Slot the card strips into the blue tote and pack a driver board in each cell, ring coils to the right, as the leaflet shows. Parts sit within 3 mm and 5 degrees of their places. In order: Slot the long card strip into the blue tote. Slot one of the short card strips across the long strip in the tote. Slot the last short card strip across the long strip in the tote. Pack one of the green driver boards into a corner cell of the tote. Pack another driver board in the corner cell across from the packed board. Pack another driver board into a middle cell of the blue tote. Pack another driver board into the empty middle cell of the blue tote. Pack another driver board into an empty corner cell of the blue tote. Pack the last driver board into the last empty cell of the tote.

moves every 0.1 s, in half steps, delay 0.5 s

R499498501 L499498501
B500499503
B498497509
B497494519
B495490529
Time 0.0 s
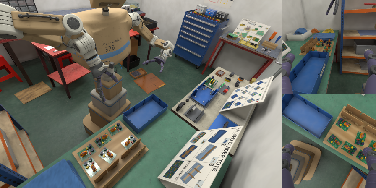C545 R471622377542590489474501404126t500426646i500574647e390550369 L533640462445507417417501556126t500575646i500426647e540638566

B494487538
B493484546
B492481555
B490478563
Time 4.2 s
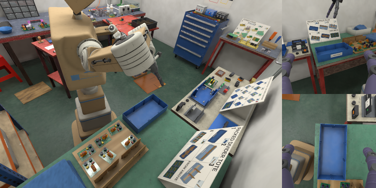C545 R528622408530590531570501429126t500426646i500574647e495546335 L485636504544507411410501456126t500575646i500426647e398633562

R497480500e494472505 L497480500e503486497
R497464500e493454507 L497464500e503470497
R497452500e491446505 L496452498e503460497
R497444497e490442504 L497442497e504456499
R496444498e491444505 L499446499e504456499
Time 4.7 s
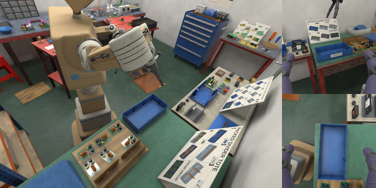C545 R528622408530590531570501429126t500426646i500574647e494544335 L485636504544507411410501456126t500575646i500426647e398633562

R497450500e496448504 L497452500e504456499
R500454500e500450506 L497456500e504458499
R499456499e498452504 L497454500e503458497
R497454500e498452504 L499452499e504456499
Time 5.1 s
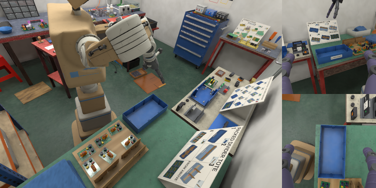C545 R528616408530590531570501429126t500426646i500574647e492536336 L485629504544507411410501456126t500575646i500426647e398628562

R497456500e501454504 L499456499e504458499
R497456500e500452506 L497456500e504458499
R499460499e501454504 L497460500e503460497
R497468497e505458506 L496470498e502460496
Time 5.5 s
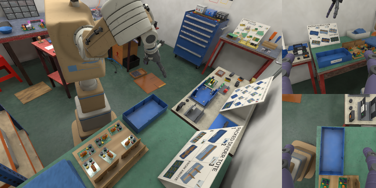C545 R528605408530590531570501429126t500426646i500574647e491523337 L485618504544507411410501456126t500575646i500426647e398616561

Re505472506 L497482500
R497494500
R497498500 L499498499
hold
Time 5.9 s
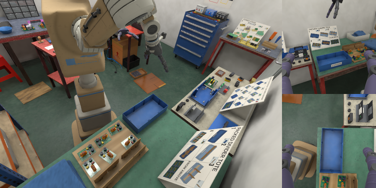C545 R528597408530590531570501429126t500426646i500574647e490515337 L485610504544507411410501456126t500575646i500426647e398610561

hold
R509502486500510500500t500504500i500496500
R523508471500522500500t500512500i500488500
R538516452500536500500t500512500
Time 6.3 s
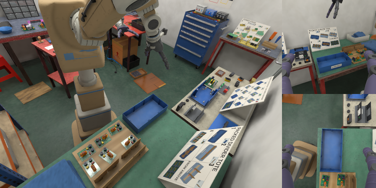C545 R528594408530590531570501429126t500426646i500574647e491509338 L485607504544507411410501456126t500575646i500426647e398605560

R544522438500546500500t500510499i500490499
R547530421500554500500t500507500i500490500
R548536407499562499500t500505500i500489500
R543540396499566499500t500505500i500488500
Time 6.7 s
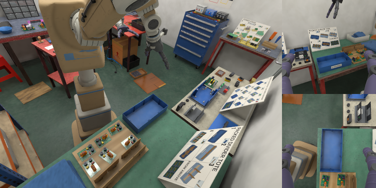C545 R528594408531590531569501428126t500426646i500573647e491510337 L485607504544507411410501456126t500575646i500426647e398605560

R536542394497566500500t500506500i500489500
R525544394497564500500t500507500i500489500
R515548392497566500500t500508500i500488500
R505550390499566499500t500508500i500488500
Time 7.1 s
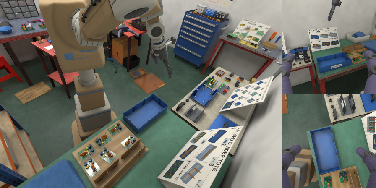C545 R539600393539590518539502408098t500442646i500557647e492515334 L485607504544507411410501456126t500575646i500426647e398605560

R496550392499566499500t500508500i500488500
R486552393499566499500t500508500i500488500
R476552397499566501500t500508500i500488500
R466556398499568501500t500511500i500487500
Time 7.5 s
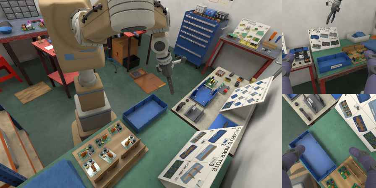C545 R546608374542591501500501400080t500448646i500545647e493519331 L485607504544507411410501456126t500575646i500426647e398605560

R459558402497570500500t500512500i500494500
R449558408497570500500t500512500i500494500
R442558415500572500500t500512500
R437558422500570500500t500503499i500493498
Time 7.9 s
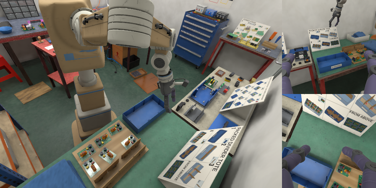C545 R546619351538591482455501411056t500458646i500531647e493526327 L485606504544507411410501456126t500575646i500426647e398605560

R431562430500572500500t500511496i500481493
R430560442499570501500t500504499i500495498
R427562450499572501500t500512497i500488495
R425564460500570500500t500498502i500507503
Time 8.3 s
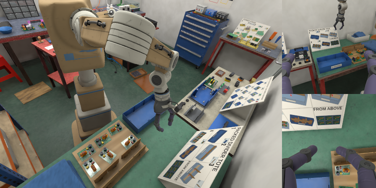C545 R538632331524591466418500442032t500472646i500521647e494533324 L485607504544507411410501456126t500575646i500426647e398605560

R425566468500570500500t500498502i500510504
R427572477500572500500i500512504
R434574487500568500500
R444574495500558500500
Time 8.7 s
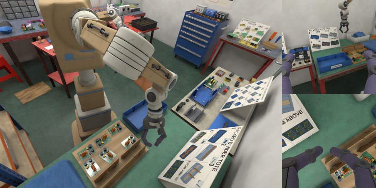C545 R524645316505591459401500489009t500482644i500507643e494541321 L485606504544507411410501456126t500575646i500426647e398605560

R456568499500544500500
R470554503500530500500
R483538505499516499500
R491518502
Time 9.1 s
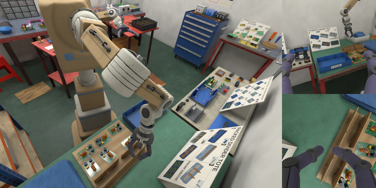C545 R509660309484591462408500539017t500482646i500515646e493553319 L485606504544507411410501456126t500575646i500426647e398605560

hold
R499496501501500499500
R499496501
hold
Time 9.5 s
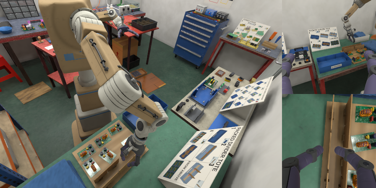C545 R499674309471591470427499568020t500481646i500518647e489568318 L485606504544507411410501456126t500575646i500426647e398605560

hold
hold
R496494501
hold
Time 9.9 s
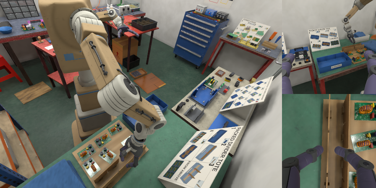C545 R499677309471591471429500570020t500481646i500518647e489570318 L485606504544507411410501456126t500575646i500426647e398605560

R496494501
hold
hold
hold
R503510503
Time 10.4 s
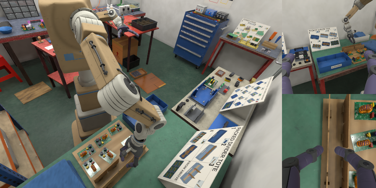C545 R499677309471591471429500570020t500481646i500518647e489570318 L485606504544507411410501456126t500575646i500426647e398605560

R507526505
R505534506
R503534503
R499528501499498499500
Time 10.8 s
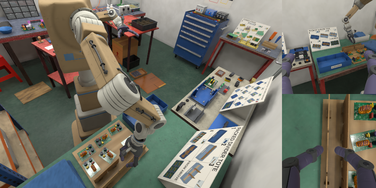C545 R499677309471591471429500570020t500481646i500518647e489569318 L485606504544507411410501456126t500575646i500426647e398605560

R499524501
hold
R497502503
hold
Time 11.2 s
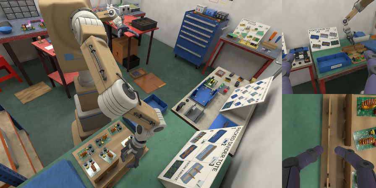C545 R500682310471591471429499570020t500481646i500518647e488576320 L485606504544507411410501456126t500575646i500426647e398605560

Rt500505500i500495500
hold
Rt500505500i500495500
Rt500505500i500495500
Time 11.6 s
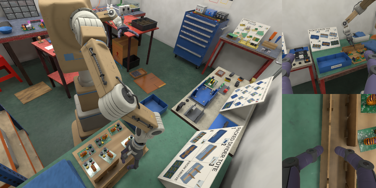C545 R500687310471591471428500570020t500481646i500518647e488581321 L485606504544507411410501456126t500575646i500426647e398605560

Rt500505500i500495500
Rt500505500i500495500
Rt500505500i500495500
Rt500505500i500495500
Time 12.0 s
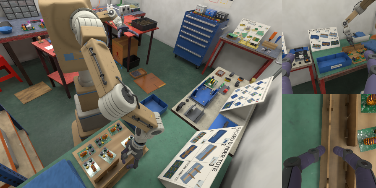C545 R500687310472591471428500569012t500486646i500515647e488581321 L485606504544507411410501456126t500575646i500426647e398605560

Rt500503498i500494497
Rt500510494i500484491
R497498500t500516490i500474485
Rt500518490i500474485
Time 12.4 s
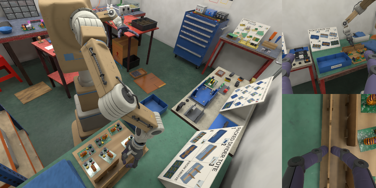C545 R500687310472591471428500569002t500491646i500510647e488581321 L485606504544507411410501456126t500575646i500426647e398605560

Ri500474485
hold
hold
R499478501
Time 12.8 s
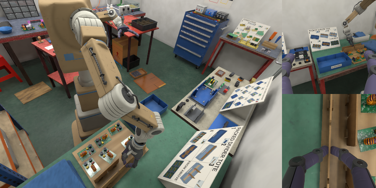C545 R500687310472591471428500569000t500493645i500507646e488581321 L485606504544507411410501456126t500575646i500426647e398605560

R499458501
R497440500
R496430501
R499426514
R504436531
R512458549
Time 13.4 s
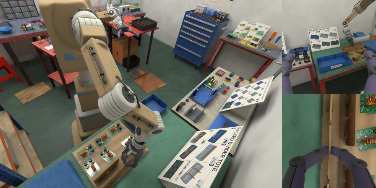C545 R500684310472591471428500569000t500494645i500507646e488580321 L485606504544507411410501456126t500575646i500426647e398605560

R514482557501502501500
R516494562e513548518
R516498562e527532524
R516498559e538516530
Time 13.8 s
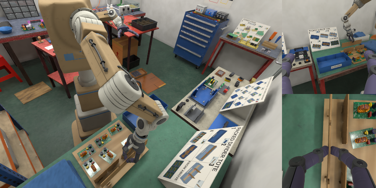C545 R501671312472591470428501569000t500494645i500507646e490567318 L485606504544507411410501456126t500575646i500426647e398605560

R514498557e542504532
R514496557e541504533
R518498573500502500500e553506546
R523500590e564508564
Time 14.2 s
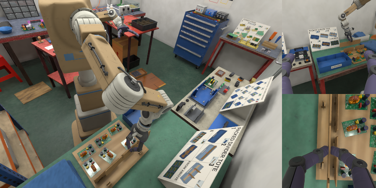C545 R504668323472591471428500570000t500494645i500507646e491570320 L485606504544507411410501456126t500575646i500426647e398605560

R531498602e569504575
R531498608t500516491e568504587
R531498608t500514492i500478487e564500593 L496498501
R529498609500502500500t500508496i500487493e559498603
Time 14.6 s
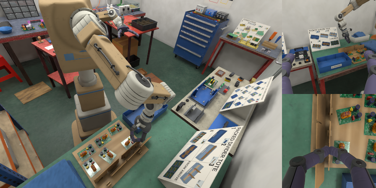C545 R508668335472591471429500570000t500495644i500505645e499571325 L485607504544507411410501456126t500575646i500426647e398605560

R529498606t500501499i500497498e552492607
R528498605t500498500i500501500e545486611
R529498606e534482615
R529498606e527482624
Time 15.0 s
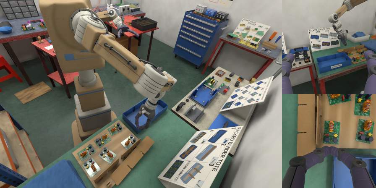C545 R514669356471591471429500571000t500495644i500505645e512572339 L485607504544507411410501456126t500575646i500426647e398605560

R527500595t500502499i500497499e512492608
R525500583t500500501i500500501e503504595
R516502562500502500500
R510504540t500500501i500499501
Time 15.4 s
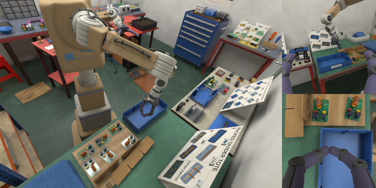C545 R521669378471591471430500571000t500493645i500507646e523571360 L485607504544507411410501456126t500575646i500426647e398605560

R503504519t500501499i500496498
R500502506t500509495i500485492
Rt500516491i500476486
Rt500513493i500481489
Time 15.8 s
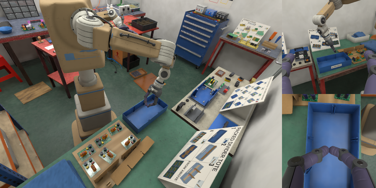C545 R527669397471591471430500571000t500492645i500507646e526569382 L485607504544507411410501456126t500575646i500426647e398605560

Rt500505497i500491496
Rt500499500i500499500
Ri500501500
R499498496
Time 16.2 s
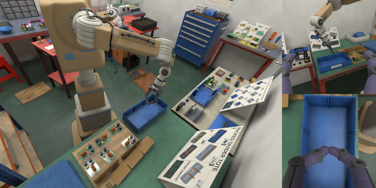C545 R528670401470591471430500572000t500493645i500505645e526570389 L485607504544507411410501456126t500575646i500426647e398605560

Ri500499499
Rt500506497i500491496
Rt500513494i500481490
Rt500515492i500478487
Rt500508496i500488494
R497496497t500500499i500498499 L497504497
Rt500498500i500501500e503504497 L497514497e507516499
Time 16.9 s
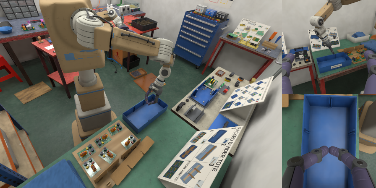C545 R529670401471591471430500572000t500492645i500506645e526570389 L485607504544507411410501456126t500575646i500426647e398605560

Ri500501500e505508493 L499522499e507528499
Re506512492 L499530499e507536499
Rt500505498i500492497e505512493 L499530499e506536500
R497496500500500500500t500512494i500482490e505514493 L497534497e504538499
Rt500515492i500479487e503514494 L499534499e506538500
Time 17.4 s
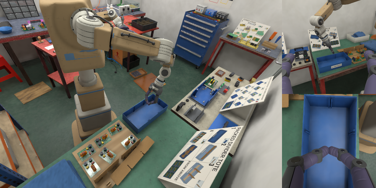C545 R528670401471591471430500572000t500492644i500505645e526570389 L485607504544507411410501456126t500575646i500426647e398605560

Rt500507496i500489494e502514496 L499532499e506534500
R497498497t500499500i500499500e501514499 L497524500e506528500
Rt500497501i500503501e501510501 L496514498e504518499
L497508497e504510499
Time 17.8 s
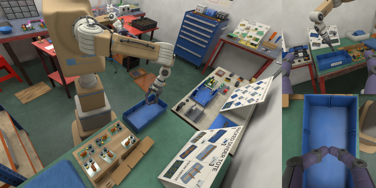C545 R528670401471591471430500572000t500492644i500505645e527572386 L485614504544507411410501456126t500575646i500426647e398612560

Rt500501500i500501500
Rt500509496i500488494
Rt500516492i500478487
Rt500515492i500478487
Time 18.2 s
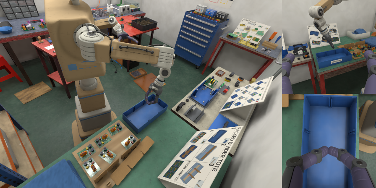C545 R528670401471591471430500572000t500491644i500505644e527575384 L485621504544507411410501456126t500575646i500426647e398619560

Rt500507496i500488494
Rt500501500i500498500
Rt500497501i500502501
Ri500502501
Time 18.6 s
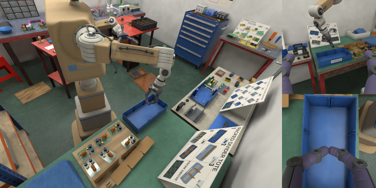C545 R528670401471591471430500572000t500493643i500505644e527575384 L485621504544507411410501456126t500575646i500426647e398621560

hold
Rt500506498i500492497
R498498486503500500500t500504498i500494497
R494500467507500502500t500495500i500505500e500488465
R493502442513500502500t500486502i500516502e500484432
R488502419517500504500t500485502i500518503e494484405
R487502403520502504500
R488502400521502505500t500496501i500506501
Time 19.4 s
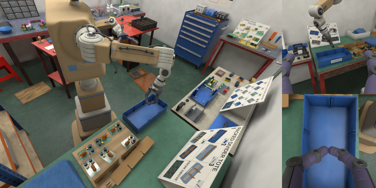C545 R528670401471591471430500572000t500492644i500505645e527575384 L485622504544507411410501456126t500575646i500426647e398621560

R488504398521500505500
R488504400521500505500t500501500
R488504398521500505500
R488502398520502504500i500499500
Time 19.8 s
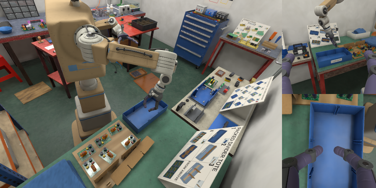C545 R527671388469593480430492571024t500479645i500519647e527573370 L485621504544507411410501456126t500575646i500426647e398621560

R488502400520500504500t500501500
R488504398521500505500
R488504400520500507500e470518470
R488504400518500505500e481524482
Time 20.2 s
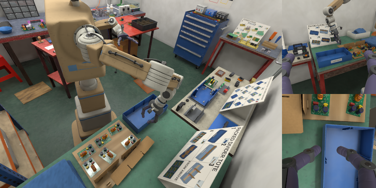C545 R524672368465594495431479570029t500477646i500522647e519572346 L485621504544507411410501456126t500575646i500426647e398621560

R486504402518500505500e499522501
R485504400520500507500e521532529
R489514410520502504500e535566550
R495530426517502501500e524596556
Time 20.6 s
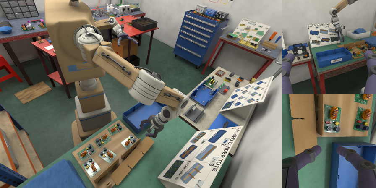C545 R522674347462592509433466566027t500478646i500522647e509573332 L485621504544507411410501456126t500575646i500426647e399621560

R497538452513500502500
R497536479510498502500
R497524497
R499512501501500499500
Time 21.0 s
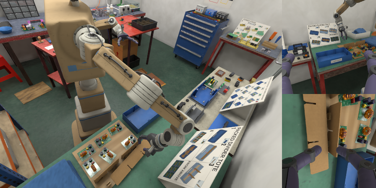C545 R519675327458588523436453561027t500478646i500521647e508578332 L485621504544507411410501456126t500575646i500426647e399621560

hold
hold
hold
hold
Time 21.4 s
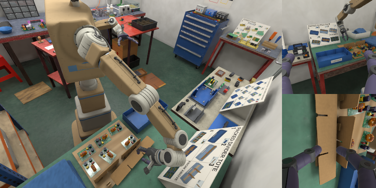C545 R519683319456584531436446556027t500478646i500521647e510596340 L485621504544507411410501456126t500575646i500426647e399621560

R497496503
R497494506
hold
hold
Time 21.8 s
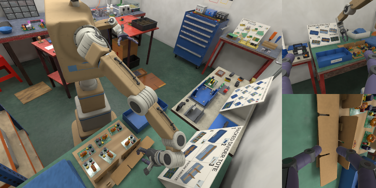C545 R519684319456584531436447555027t500478646i500521647e509598340 L485622504544507411410501456126t500575646i500426647e399621560

R496500501
R494522503
R494546505
R493552507
R491542505
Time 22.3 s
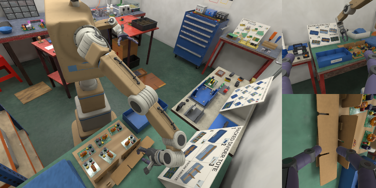C545 R519684319456585531436447555027t500478646i500521647e509597340 L485621504544507411410501456126t500575646i500426647e399621560

R490526507
R488514508
R490504507
hold
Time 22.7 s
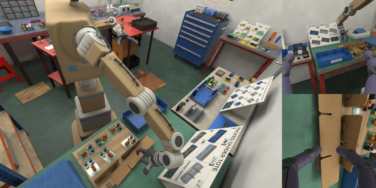C545 R519688320456584531436446555027t500478646i500521647e507602341 L485621504544507411410501456126t500575646i500426647e399621560

R497492503
R496488504
R494486505
R491486505501500501500
